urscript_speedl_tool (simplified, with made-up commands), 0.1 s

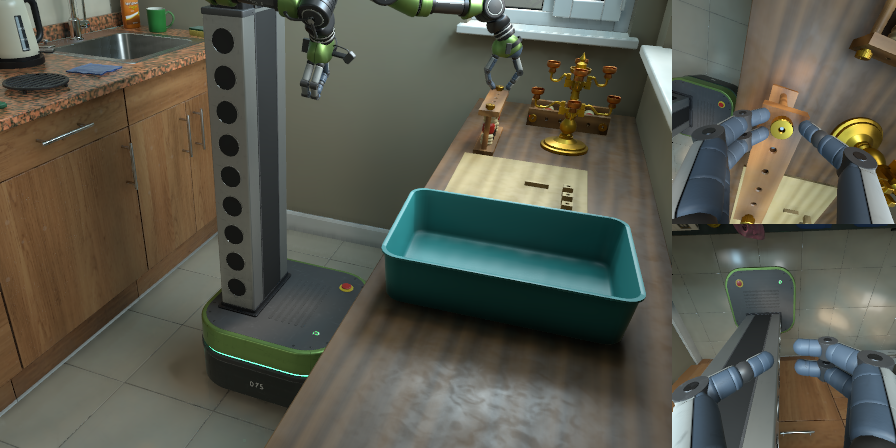R -40 395 1423, -12 99 3, -30 -1 -96, 19, tips 0 -19 130, 12 18 131, -12 17 130. L 534 460 1865, -1 100 0, 99 1 -14, 32, tips 0 25 146, 12 -24 147, -12 -24 146. Base. Camera 1376, 1 46 89, 100 -3 0

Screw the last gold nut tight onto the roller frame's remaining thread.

right: speedl(in_tool([0.000, 0.000, 0.000, 0.00, 0.00, 0.00]), a=5)
right: rq_move(216)
right: set_thumb([0.000, 0.000, 0.000])
right: set_index([0.000, 0.000, 0.000])
right: set_middle([0.000, 0.000, 0.000])
left: speedl(in_tool([-0.005, 0.004, 0.006, -0.04, 0.00, -0.02]), a=5)
left: rq_move(191)
left: set_thumb([0.000, 0.000, 0.000])
left: set_index([0.000, 0.000, 0.000])
left: set_middle([0.000, 0.000, 0.000])
set_base([0.000, 0.000, 0.00])
